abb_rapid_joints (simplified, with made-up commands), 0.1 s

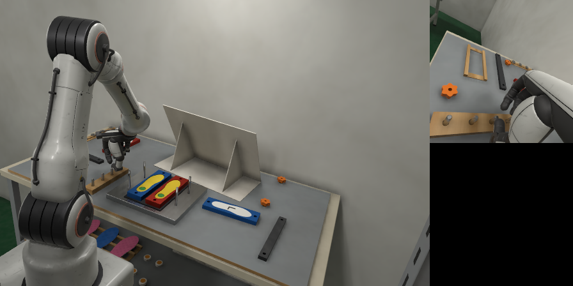R joints -16 13 122 56 35 -108, 536 265 65, 3 6 -100, 49 87 7, 10, tips 25 44 155, 25 89 157, 9 62 105, -14 58 94, -31 56 84. Torso joints 501. Base. Camera -344 -496 683, 85 34 -39, 42 -90 11
MoveAbsJ [-16.3,13.1,121.5,56.5,35.1,-107.6], v10, fine, tool0;
g_MoveTo 9.7;
Set_thumb [24.5,44.5,154.7];
Set_index [24.7,89.0,156.6];
Set_middle [9.2,62.0,104.9];
Set_ring [-13.8,57.6,94.0];
Set_little [-30.6,55.9,84.5];
Set_torso [501.2];
Set_base [0.0,0.0,0.0];

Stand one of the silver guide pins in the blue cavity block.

MoveAbsJ [-16.3,13.3,121.5,56.8,34.9,-107.9], v20, fine, tool0;
g_MoveTo 9.9;
Set_thumb [24.6,44.3,154.7];
Set_index [24.4,88.9,156.4];
Set_middle [9.2,62.0,105.0];
Set_ring [-13.8,57.5,93.5];
Set_little [-30.4,55.9,84.6];
Set_base [-0.1,0.0,0.0];
